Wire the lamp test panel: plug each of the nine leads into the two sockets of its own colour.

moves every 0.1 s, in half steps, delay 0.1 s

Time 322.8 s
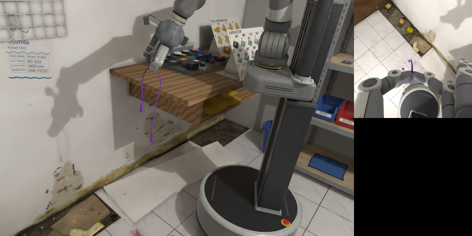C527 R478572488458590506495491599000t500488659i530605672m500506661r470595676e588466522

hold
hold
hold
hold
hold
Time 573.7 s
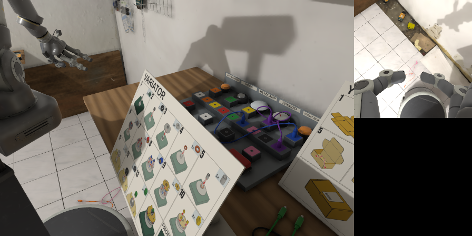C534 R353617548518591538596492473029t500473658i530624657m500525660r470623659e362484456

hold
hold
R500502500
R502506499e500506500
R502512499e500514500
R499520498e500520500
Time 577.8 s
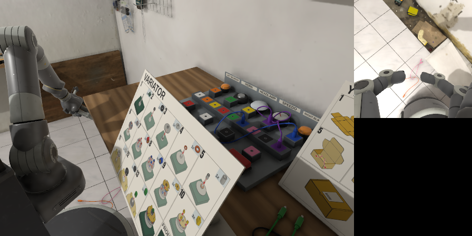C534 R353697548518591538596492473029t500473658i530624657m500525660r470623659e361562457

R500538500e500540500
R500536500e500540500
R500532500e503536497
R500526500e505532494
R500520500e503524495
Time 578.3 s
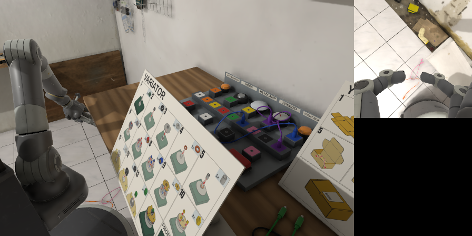C534 R353706548518591538596492473029t500473658i530624657m500525660r470623659e361571456

R500510500e499512498
R500504500e500504500
Re501500502
hold
hold
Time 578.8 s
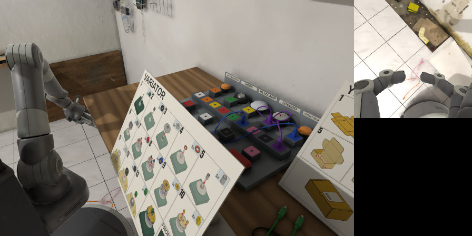C534 R353708548518591538596492473029t500473658i530624657m500525660r470623659e362574456

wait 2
R500506500e500508500
R500514500e500516500
R500522500e500522500
R500526500e500526500
R500534500e499534498
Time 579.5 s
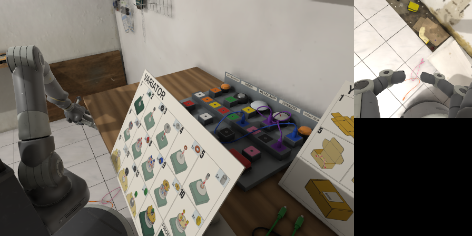C534 R353711548518591538596492473029t500473658i530624657m500525660r470623659e362577456

R500540500e499540498
R500544500e498544501
R502550499e497546505
R502550499e497544505
R500544500e499542502
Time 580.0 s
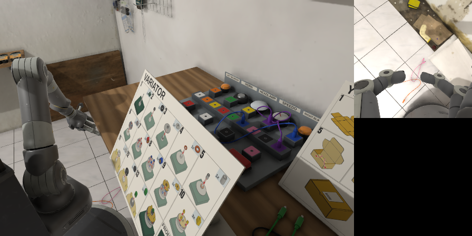C534 R353722548518591538596492473029t500473658i530624657m500525660r470623659e361589456

R499542498e498542501
R500542500e500542500
R500540500e500542500
R500540500e500542500
R500542500e500542500
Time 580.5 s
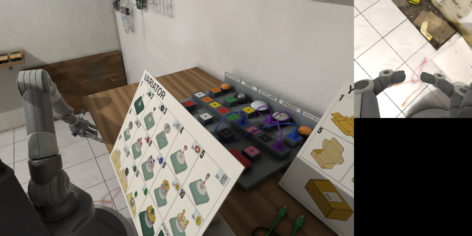C534 R353736548518591538596492473029t500473658i530624657m500525660r470623659e361603457

R500540500e500542500
R500540500e500540500
R500540500e500540500
R500542500e501542502
R500540500e500540500
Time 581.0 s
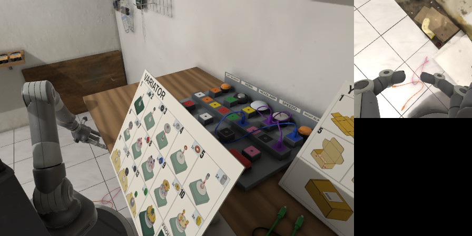C534 R353746548518591538596492473029t500473658i530624657m500525660r470623659e361612457

R500538500e500540500
R500538500e502540499
R500542500e500540500
R500540500e500540500
R500538500e500540500
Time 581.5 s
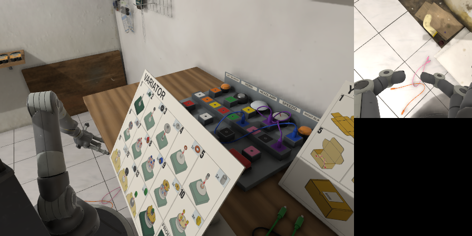C534 R353758548518591538596492473029t500473658i530624657m500525660r470623659e361623457

R502540499e500540500
R500540500e500540500
R500540500e500540500
R500538500e499540498
R500542500e500542500
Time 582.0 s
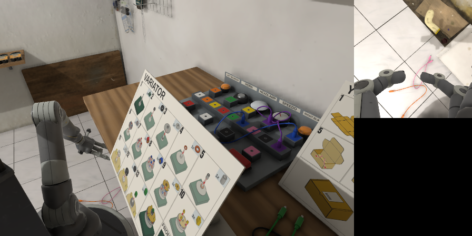C534 R353770548518591538596492473029t500473658i530624657m500525660r470623659e361637457

R500542500e500542500
R500540500e500540500
R499536498e502538499
R500538500e500538500
R500540500e498540501
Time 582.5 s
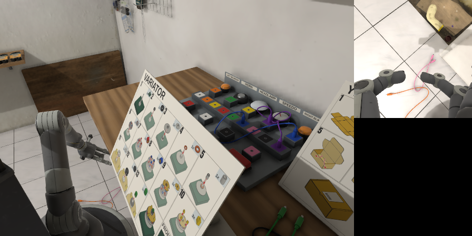C534 R353781548518591538596492473029t500473658i530624657m500525660r470623659e361648457

R500540500e500540500
R502538499e500540500
R500538500e500540500
R500538500e502540499
R500534500e503538497
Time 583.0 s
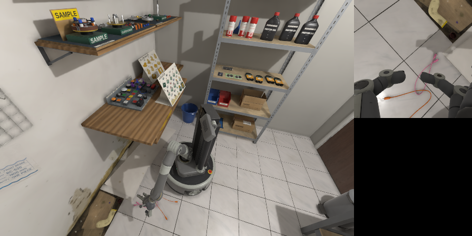C542 R445865348460591486451492587029t500473658i530624657m500525660r470623659e504730418

R500526500e501534507
R500518500e503524504
R500512500e500514500
Re498506499
hold
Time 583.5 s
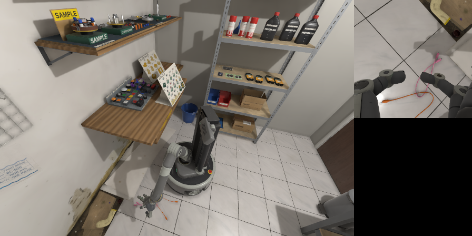C542 R445872348460591486451492587029t500473658i530624657m500525660r470623659e504738419

hold
R507516513502504496500
R516532526506508492500
R525544538511514483500
R533552544517518473500
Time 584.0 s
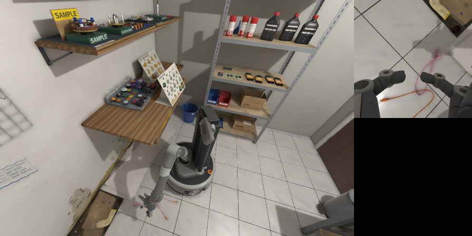C542 R448876352463593491455491589029t500473658i530624657m500525660r470623659e502740418

R529572540514520464500
R522590532508522463500
R515596535503522468500
R514592539500520475500e424552503
R512576533498514483500e442544503
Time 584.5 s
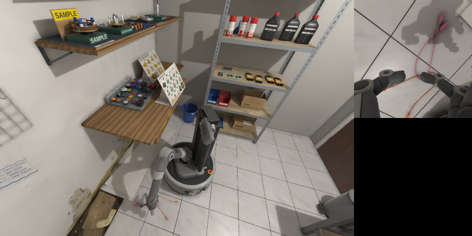C542 R455898363492600504471494596029t500473658i530624657m500525660r470623659e483753416

R509558525498508490500
R505530512
R500510504
hold
R500500500
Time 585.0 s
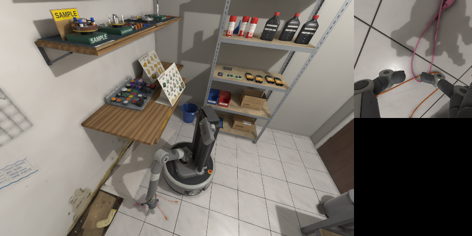C542 R456909367499600504476496597029t500473658i530624657m500525660r470623659e479757415

R500504500
R500524500
R500544500
R502552501
R500550500498500499500
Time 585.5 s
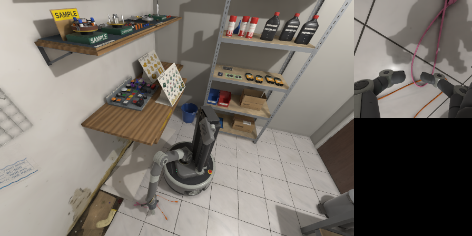C542 R456917368499600504476496597029t500473658i530624657m500525660r470623659e477763411

R500536500
R499518502
R500506500
Rt500499501
hold
Rt500498502
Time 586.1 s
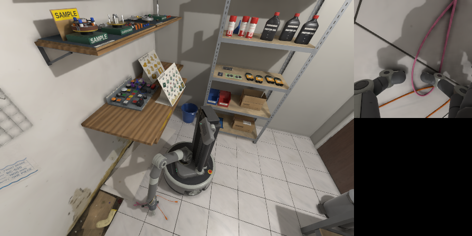C542 R457922367499600503476497597029t500473657i530624657m500526660r470623659e475766409

Rt500503502m500496501r500502498
Rt500504501m500495500
hold
Rt500504501m500495500
Rm500495500
Rm500495500
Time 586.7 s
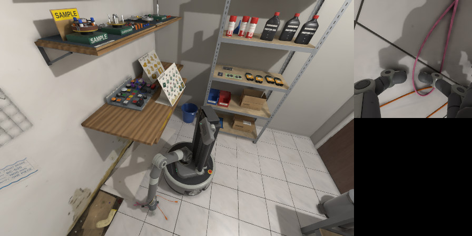C542 R457922367499600502476498597020t500476658i530624657m500519660r470622660e475766409

Rt500504500m500495500
Rt500504500m500495500
Rt500504500m500495500
Rt500504500m500495500
Rt500505500m500495500
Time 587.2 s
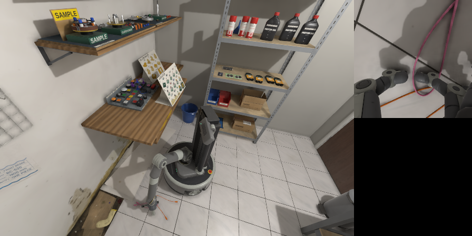C542 R457922367499600502476498597011t500478658i530624657m500513660r470622660e475766409

Rt500505500m500495500
Rt500505500m500495500
Rt500505500m500495500
Rt500505500m500495500
Rt500505500m500496500
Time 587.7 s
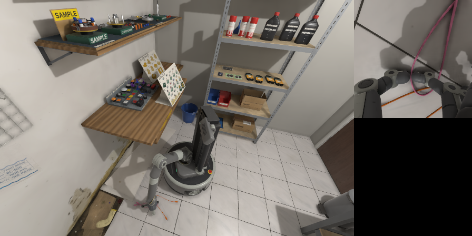C542 R457922367499600502476498597000t500482658i530624657m500506660r470622660e475766409

Rt500505500
Rt500505500
Rt500501500m500498499
Rt500503498i500499502m500495497r500502498
Rt500504497i500496504m500492495r500498502
Rt500506497i500493506m500491494r500493505
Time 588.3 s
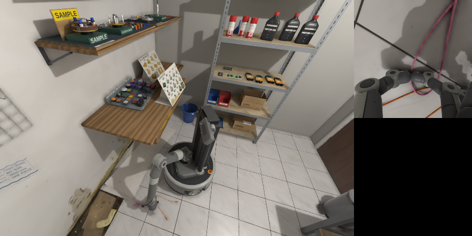C542 R457922367499600502476497597000t500484658i530625657m500505661r470621660e475766409

Ri500493506m500491495r500491507
R501500503i500492506r500492506
R501494503i500492506r500494504
R500486500i500492506r500495504
R500480500i500492505
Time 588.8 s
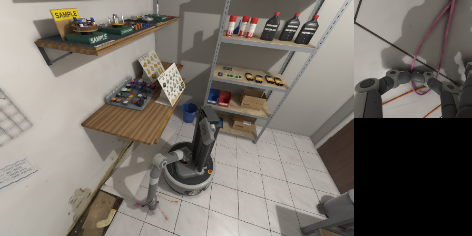C542 R457920368499600503476496597000t500485658i530612667m500505661r470608670e476765410

R500474500i500492505
R500472500i500492505r500501499
R500482500i500492505
Ri500493504
hold
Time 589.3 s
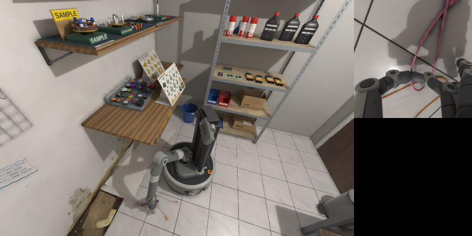C542 R457915368499600503476497597000t500485658i530601674m500505661r470603673e477761412

hold
R500484496501500503500t500507497i500498500m500488493
R499466493500498504500t500507496m500487492e517476507
R498448490500496509500i500498501e528464512
R496436491501498512500t500508496i500498501
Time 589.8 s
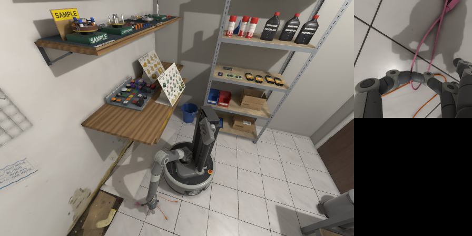C542 R456908366495600503475496597000t500485658i530597675m500505661r470603674e481756414

R498426487501498512500
R496424487500496513500i500498501
R494424486500494513500
R492424485500494513500
R491424482498494512500
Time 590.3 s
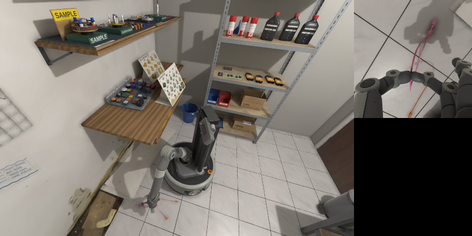C542 R455889363484599502472494596000t500485658i530595676m500505661r470603674e492746417

R491426479498490512500
R486428479498488512500
R487428477496488512500
R484428478496486512500e520476531
R483426476496486512500
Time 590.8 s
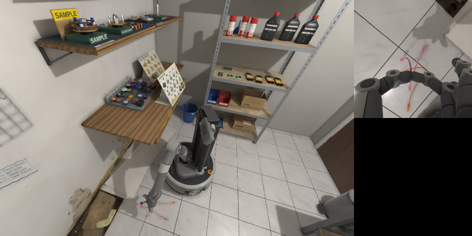C542 R451869357473596496463493593000t500485658i530595676m500505661r470603674e502736424

R483428476496488512500
R486430475496486512500
R485430476496486512500
R485432476496488512500
R488444480497490510500
